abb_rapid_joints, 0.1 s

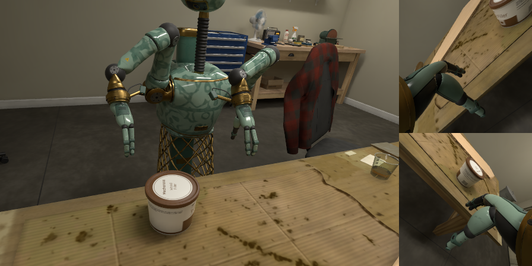R joints 159 -10 -57 124 -106 52 81, 335 -325 77, 0 0 -100, 100 0 0, 81, tips 13 -10 103, 18 89 104, 3 90 105. L joints 139 5 59 92 102 61 -99, 433 -8 87, 0 0 -100, -100 0 0, 81, tips 13 10 103, 18 -89 104, 3 -89 105. Torso joints 470. Camera 975 -398 433, -81 38 -44, 38 92 9
T_ROB_R: MoveAbsJ [159.3,-10.1,-56.5,124.2,-105.8,51.9,81.0], vmax, fine, tool0;
T_ROB_R: g_MoveTo 80.6;
T_ROB_R: Set_thumb [12.6,-10.3,103.3];
T_ROB_R: Set_index [17.8,89.0,104.3];
T_ROB_R: Set_middle [3.4,89.6,105.3];
T_ROB_L: MoveAbsJ [138.6,5.1,59.4,92.4,101.8,60.6,-99.0], vmax, fine, tool0;
T_ROB_L: g_MoveTo 80.6;
T_ROB_L: Set_thumb [12.7,10.3,103.3];
T_ROB_L: Set_index [17.8,-89.0,104.3];
T_ROB_L: Set_middle [3.5,-89.5,105.3];
Set_torso [470.5];

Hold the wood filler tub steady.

T_ROB_R: MoveAbsJ [159.4,-10.5,-57.0,123.6,-106.7,52.7,82.1], vmax, fine, tool0;
T_ROB_L: MoveAbsJ [138.7,5.2,59.9,91.8,102.1,61.3,-99.6], vmax, fine, tool0;
Set_torso [446.0];
